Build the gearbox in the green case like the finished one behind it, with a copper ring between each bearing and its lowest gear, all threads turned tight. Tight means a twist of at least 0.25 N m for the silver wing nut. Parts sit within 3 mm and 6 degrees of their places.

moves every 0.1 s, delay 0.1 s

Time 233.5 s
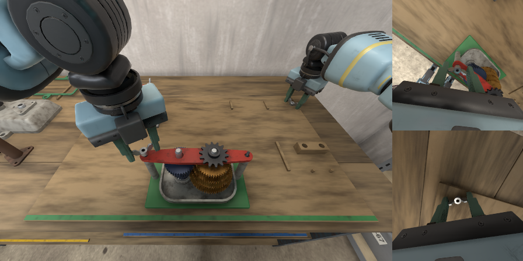C549 R600598367505600503550500413041e599542289 L474567290500600500587500550041e398519282 E500549

R499501501500499500490
R500501501500500500490
hold
hold
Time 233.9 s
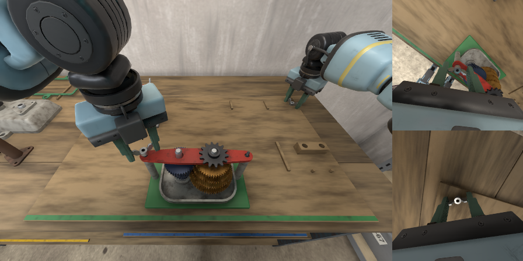C549 R600598367505600503550500413041e598542289 L474567290500600500587500550041e398519282 E500549

hold
hold
R499493499500498500500
R496485496500496500500
R489480487500492500500
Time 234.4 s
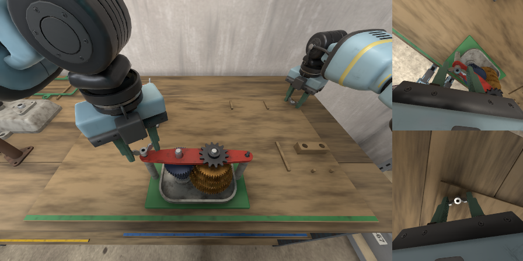C549 R599596367505600503552500414041e599542288 L474567290500600500587500550041e398519281 E500549

R481481478500488500500e527485485
R476481473500484501500
R470481467500481501500
R465480462500478500500
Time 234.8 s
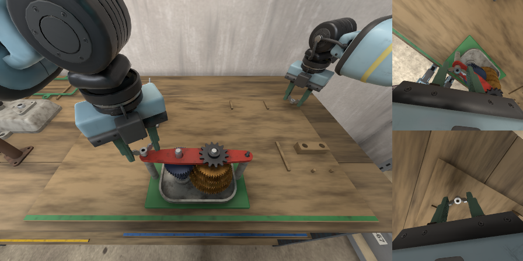C549 R590588357504600505568500426041e609536282 L474567290500600500587500550041e398519281 E500549

R461480457499476500500
R460480456499475501500
R460480457499475501500
R461480457499475500500e504489494
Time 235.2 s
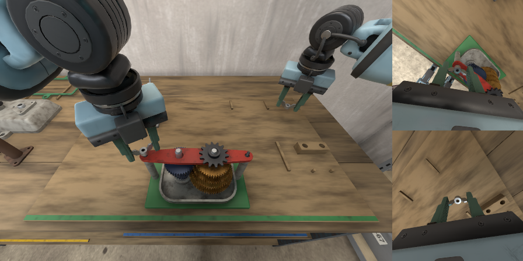C549 R573579339503600506589501455041e617532276 L474567290500600500587500550041e398519281 E500549

R460481456499475500500e501487496
R460481456499475500500
R460480457499475500500
R461480457499475500500
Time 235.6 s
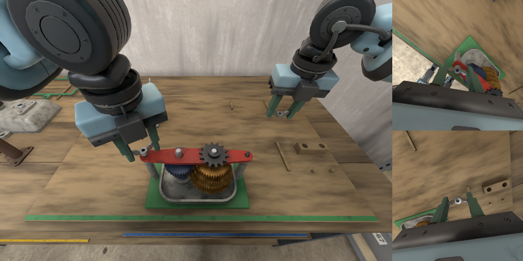C549 R556571320501600507600500491041e618527274 L474567290500600500587500550041e398519282 E500549

R461480457499475500500
R460481457499475500500e483483508
R460483457499476500500
R464485461499478501500
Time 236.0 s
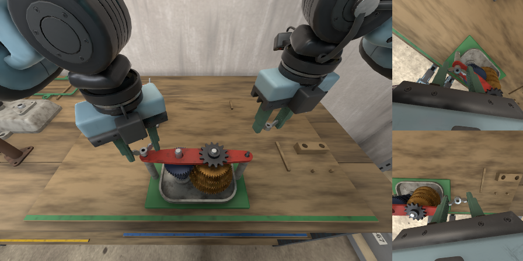C549 R539562302499600506596499528041e613521276 L474567290500600500587500550041e398519281 E500549

R473491471499482501500
R483496481500488500500
R492499491500494500500
R497500498
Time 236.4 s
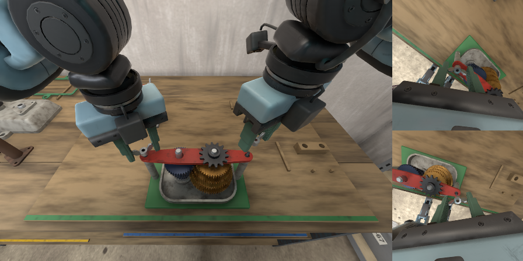C549 R528559291497600506587499550041e605517280 L474567290500600500587500550041e398519281 E500549

hold
hold
R500501500
R500503500
R500506500
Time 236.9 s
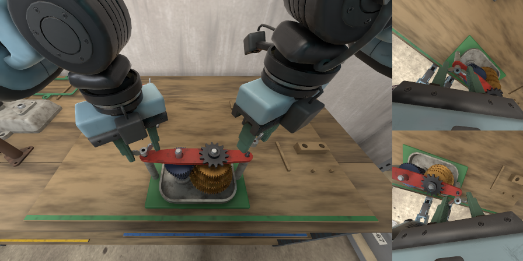C549 R528559291497600505587500550041e605517280 L474567290500600500587500550041e398519281 E500549

R500509500
R500511500
R500512500
R500511500e501502500
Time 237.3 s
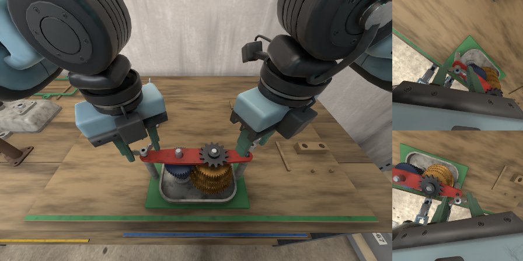C549 R528564291497600505587500550041e605520281 L474567290500600500587500550041e398519281 E500549

R500509500
R500505500
hold
hold
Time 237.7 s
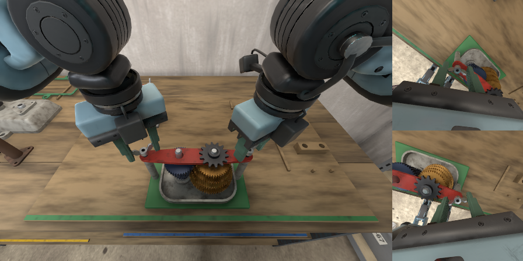C549 R528567291497600505587500550041e605520281 L474567290500600500587500550041e398519281 E500549

hold
R500502500 L500502500
R500504500 L500504500
R500504500
R500501500500502500500 L500501500500502500500
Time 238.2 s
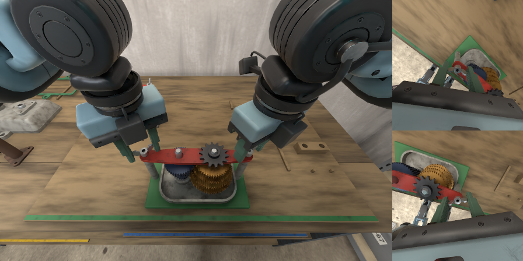C549 R528568291497600505587500550041e605521281 L474568290500600500587500550041e398520282 E500549

R500501500499511500500 L500501500500511500500
R500501500499521500500 L500501500500521500500
R500501500498530500500 L500501500500530500500
R500501500497536500500e498491498 L500501500499536500500
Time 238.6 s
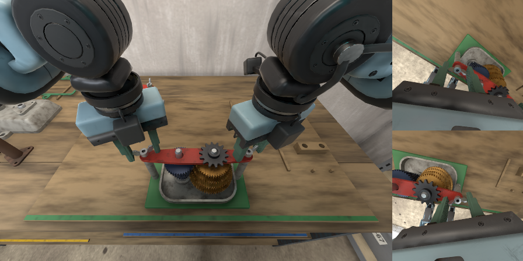C549 R528568291498600505593500535041e605520281 L474568290500600500594500535041e398521282 E500549

R500501500497538500500 L500501500499538500500
R499501500498537500500 L500501500500537500500e500506502
R499501500498532500500 L500501500500533500500
R499501500498526500500 L500501500500527500500
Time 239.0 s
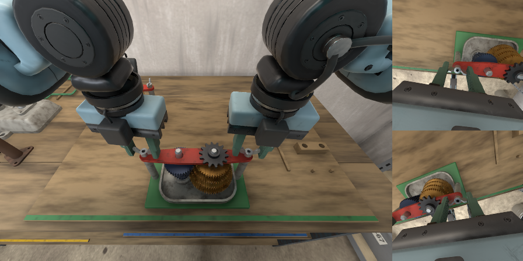C549 R528568290500600502598500481041e604517281 L474568290500600500598500481041e398524283 E500549

R499501500499515500500 L500501500500515500500
hold
hold
R499500500500500500513 L500500500500500500513
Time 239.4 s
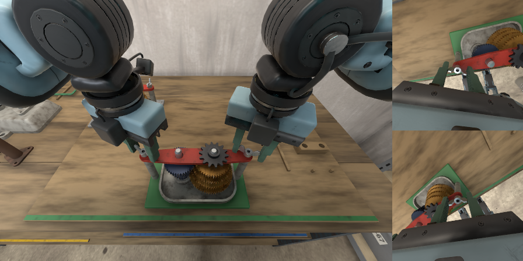C549 R528568290500600500590500457041e604516280 L474568290500600500590500457041e399526284 E500549

R498499500 L500499501
R497497496500500500500 L502497504
R497495491500501500500 L504495508500501500500
R497495488 L504495512
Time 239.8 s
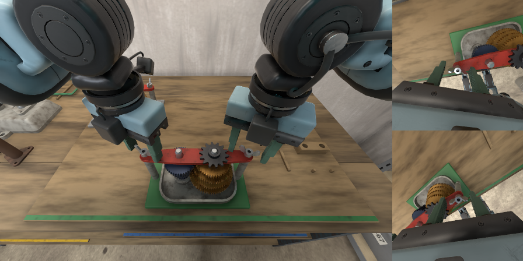C549 R527567290500600500590500456054e603515280 L474567291500600500590500457054e399525284 E500549

R499496487e499492497 L502495514
R505495490 L495495510
R511495496 L490496503
R509498507 L491498492
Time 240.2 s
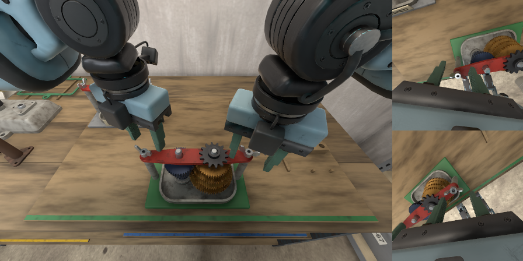C549 R527565285500600500590500456054e604513279 L474565296500600500590500456054e400525284 E500549

R505499518 L494499483
R508500522500497500500 L491500480500497500500
R514500521500495500500 L485500480499495500500
R518500513500494500500 L481500486499494500500e481498487
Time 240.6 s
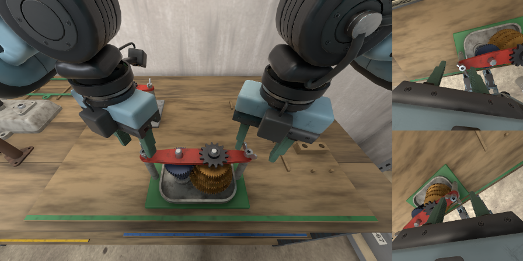C549 R531565291500600500590500457054e607515278 L471565290500600501591500458054e396525282 E500549

R520500504500494500500 L480500495500494500500
R518501494501494499500 L483500505500494500500
R514500487501493499500 L486500513500494501500
R507500481500493500500e509497491 L493500520500493501500
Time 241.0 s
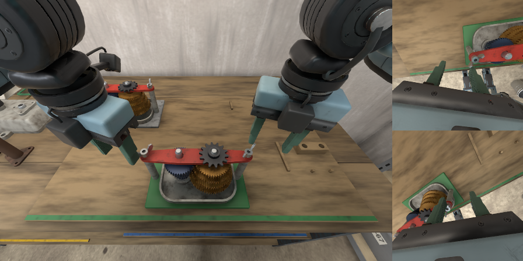C549 R539565293500600500594500466054e613518275 L463565288501600500594499466054e388525277 E500549

R500500478499494500500 L501500523500493500500
R492500480499494500500 L509500520500494500500
R486500484500493500500 L514500516500494500500
R482500492500493500500 L518501507500493500500
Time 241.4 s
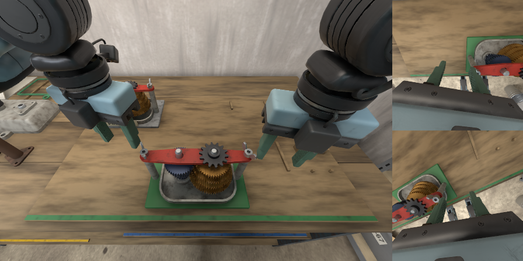C549 R539565285500600500597500475053e615517273 L463565296500600500597500476053e390526278 E500549

R481500501500493500500 L519501498501493500500
R483501511499493500500 L516500489501494500500
R487501519499494500500 L512500481500494500500
R494500525500494501500e493503505 L505500476500494500500e500492498
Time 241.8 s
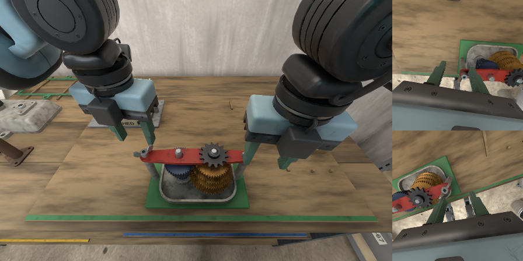C549 R531565286500600500599499487053e606517279 L470565295500600500599500487053e397524282 E500549

R502500527501494501500e500503501 L498500474500494500500
R509499524501494500500 L490500476500493500500
R514500517500494500500 L485500483500494499500
R518501508500494500500 L481500492499494500500
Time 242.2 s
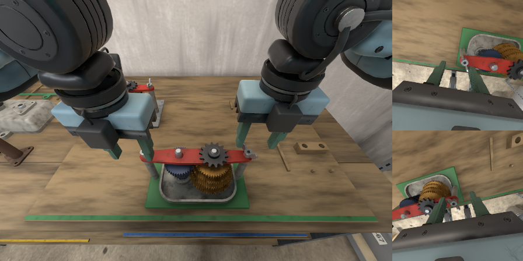C549 R532565295500600500600500495054e607518279 L470565286500600501600500495054e394521280 E500549

R520500499500494500500 L481500501499494500500
R517500490500493500500 L484500511500494500500
R512500482500493500500 L488500518500493501500
R504500478500494499500 L496500522500493501500
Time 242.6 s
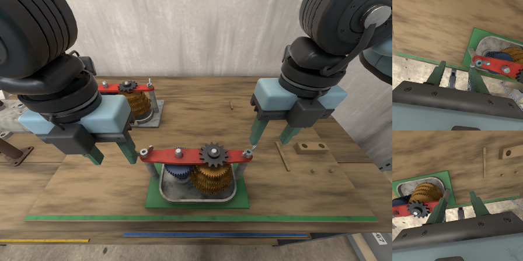C549 R540565295499600500600501505054e613521276 L462565286501600500600499504054e387523275 E500549

R498500478500494499500e502495497 L503500523500494500500
R490500482500493500500e495494502 L510500518501494500500
R484500489499493500500e488495508 L516500510501493500500
R481501498499493500500 L519500502500493500500
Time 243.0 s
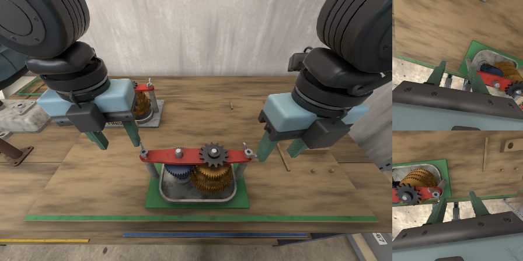C549 R539565286500600501599500514053e614519274 L463565294500600500599500514053e389524277 E500549

R480501507500493500500 L519500493500494500500
R483500516500494501500 L516500484501494500500
R487500523500494501500 L512500477501494500500
R495500526500494500500 L505500474500494500500
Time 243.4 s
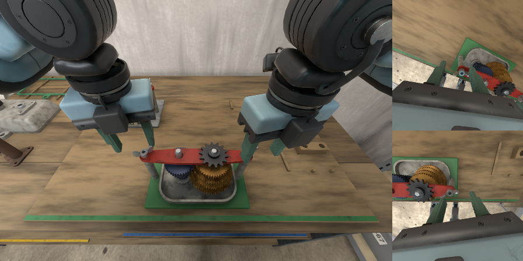C549 R532565289500600500597500524053e607519279 L470565292500600500597500524053e396521281 E500549

R503500525500494500500 L497501475499494500500e494493494
R510500519501494500500 L489501482499493499500
R516500512501494500500e512501493 L484500488500493500500
R519500503500494500500 L480500498500494500500
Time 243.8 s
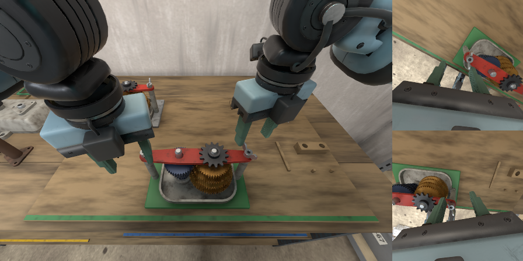C549 R532565299500600500594500534054e606521281 L470565282500600500594500534054e394519279 E500549

R519500494500494500500 L481500507500494500500
R515501484500493500500 L484500515500494500500
R510500479500493500500 L490500521500494501500
R503500478500493499500 L498500522500493501500
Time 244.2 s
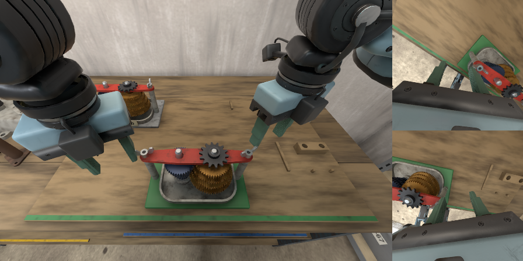C549 R540565297499600500591501542054e613523277 L462565284501600500591499542054e387521274 E500549

R496500480500493499500 L506500519500493500500
R487501486499494500500 L513500513500493500500
R481500494499494500500 L519500506500494500500
R478500503499493500500e480494512 L521500497501494500500
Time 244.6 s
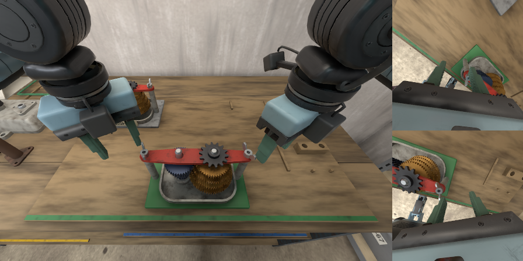C549 R537565289500600500585500552053e611522278 L465565292500600499585500552053e392521278 E500549

R478500512500493500500 L521500488501493500500
R483500518500494500500 L517500480500494500500
R488500523500494501500 L511500477500494499500
R497501524500494501500 L502501477500494499500e499492496
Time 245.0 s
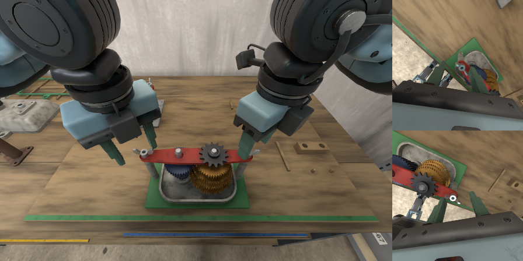C549 R530565293501600500580500559054e604521282 L473565287499600500580500559054e397518281 E500549

R505501521501494500500 L494500479500494500500
R513500514501494500500 L487500486500494500500
R518500506500494500500 L482500494499494500500
R520500497500493500500 L480500503499494500500
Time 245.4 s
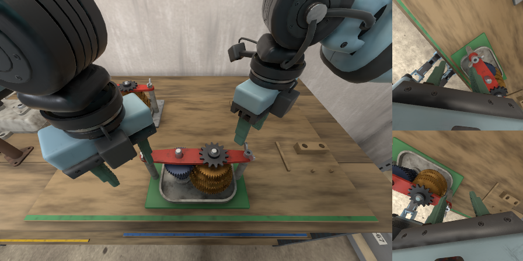C549 R531565302500600500574500567054e604523283 L471565279500600501575499567054e394516278 E500549

R519500489500493500500 L480500511500493500500
R515500483500494500500 L486500517500493501500
R509500480500494499500e512497491 L493500520500493501500
R499500481500493499500 L503500519500494500500
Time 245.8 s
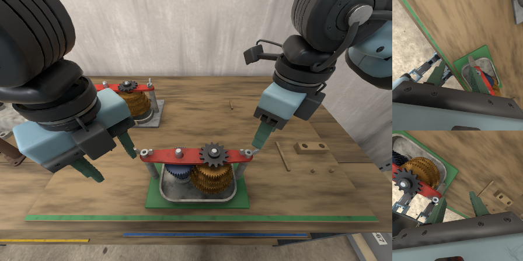C549 R539565297500600500567500574053e613525278 L463565284500600500567500574053e388519274 E500549

R490500484500493500500 L510501517500494500500
R482500490499493500500 L517501510500493500500
R478501495499494500500 L521500504501494500500
R483501494 L516501505501497500500
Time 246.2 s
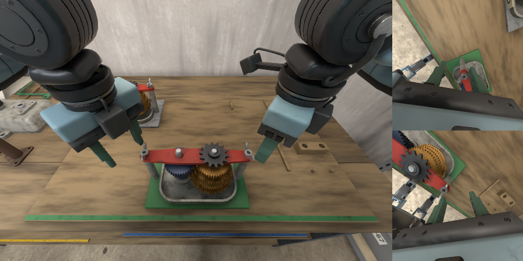C549 R536565291500600500560500580053e610524279 L467565289500600499560500580053e392518277 E500549

R490501492 L510502508
R492502497 L508502502
R490502504 L509502496
R493502505 L507501495500500500500
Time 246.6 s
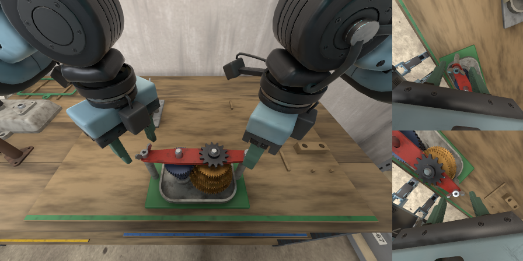C549 R530566289500600500557500582054e605523282 L472566291500600500558500582054e397518280 E500549

R498501502500499500500
hold
hold
hold
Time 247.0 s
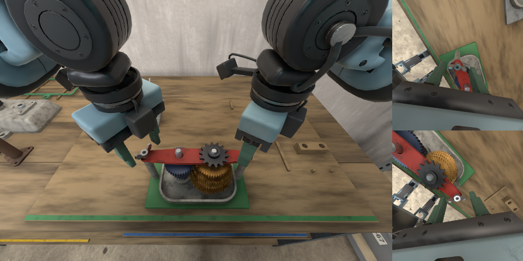C549 R528566290500600500557500582054e603523283 L474566290500600500558500582054e398517281 E500549

hold
R500501500500505500500 L499502500
R499503500500508500477 L499504500500500500477
R499503500500506500500 Le500498499
hold
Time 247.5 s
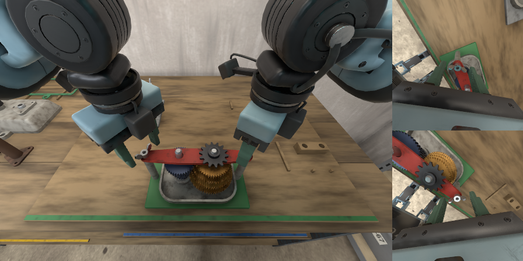C549 R528567291500600500562500579052e603523283 L474567290500600500558500582046e398518281 E500549

R501500500
hold
hold
R501500500500501500500e502496498 L500500500500502500500
R501500500500508500500 L500500500500512500500
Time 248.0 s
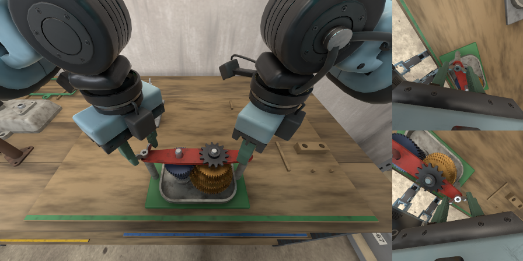C549 R528567290500600500563500577041e603523283 L474567290500600500558500582041e398517281 E500549

R501500500500517500500 L500500500500524500500
R501500500500525500500 L500500500500530500500
R501500500500530500500 L500500500500531500500
R500500500500530499500e500493498 L500500500500530500500
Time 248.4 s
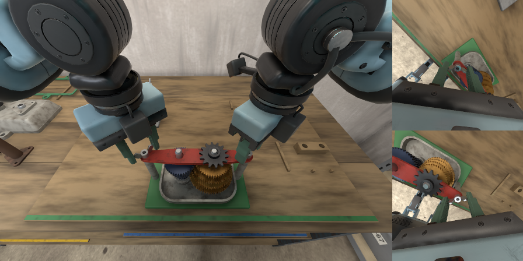C549 R528567290500600500579500561041e604522283 L474567290500600500580500561041e398519282 E500549

R500500500500527499500 L500500500500528500500
R500500500500524500500 L500500500499524500500e499503501
R500500499500521500500 L500500500499521500500
R500500499500518500500 L500500500500518500500
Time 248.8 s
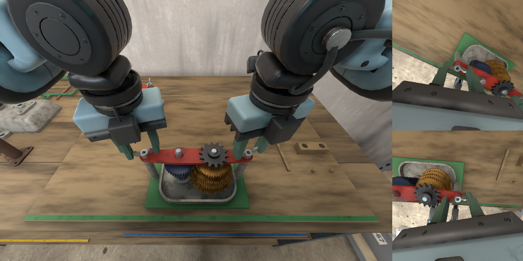C549 R528567291500600500597500524041e604519282 L474567290500600500597500524041e398522282 E500549

R500500500500514500500e500495498 L500500500500514500500
R500500500500508500500 L500500499500508500500
hold
hold
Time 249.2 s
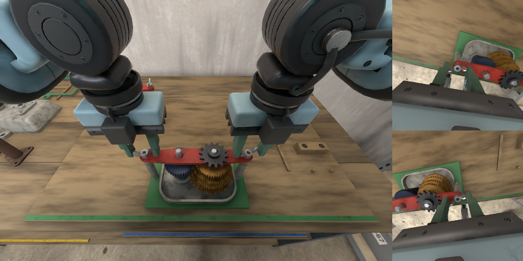C549 R528567290500600500600500504040e604518281 L474567290500600500600500503040e398523283 E500549

R499499500500500500514 L500500500500499500515
L500499500
hold
R500499500
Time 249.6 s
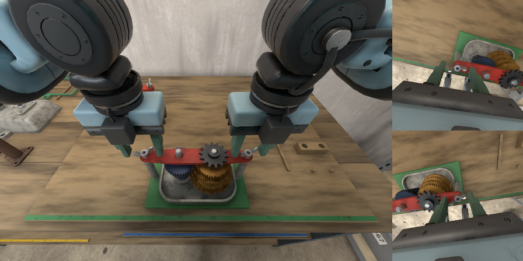C549 R528567290500600500600500503053e604518281 L474567290500600500600500503054e399523283 E500549

R501497500 L500497500
R501493500 L500493500
R501483500 L499483500
R503473501500500500505 L497473500500500500504
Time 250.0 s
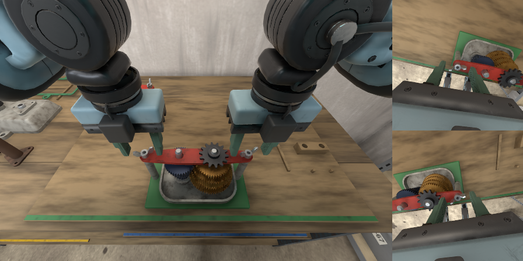C549 R528565290500600500600500504053e604516280 L474565290500600500600500504054e399521282 E500549

R515465500e510486487 L486466500
R526464500500500500506e517487482 L475465501
R524472500 L477472501
R517483500 L484483501
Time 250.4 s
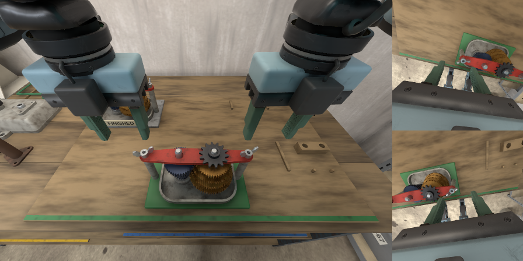C549 R534551290500600500600500504060e608512276 L468552290500600500600500504058e395517279 E500549

R508493501 L492493501
hold
R500500500 L500500500
hold
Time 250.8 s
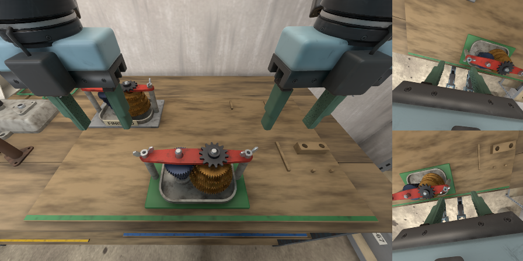C549 R539547290499600500600501504060e611511273 L464547290500600500600500504058e392516276 E500549

hold
hold
hold
hold
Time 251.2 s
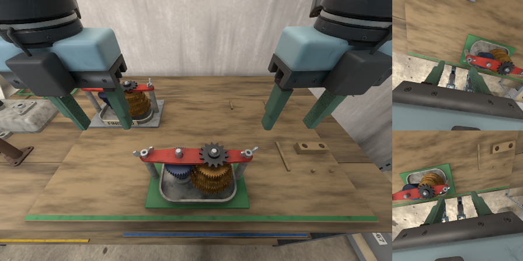C549 R539547290500600500600500504060e611511273 L464547290500600500600500504058e392516276 E500549

hold
hold
hold
hold
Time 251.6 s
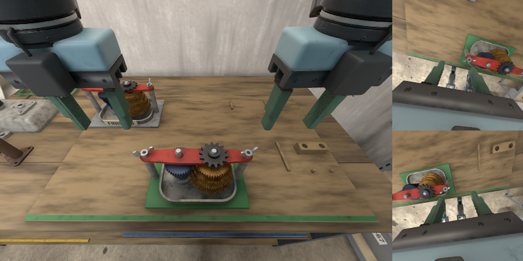C549 R539547290500600500600500504060e611511273 L464547290500600500600500504058e392516276 E500549

done
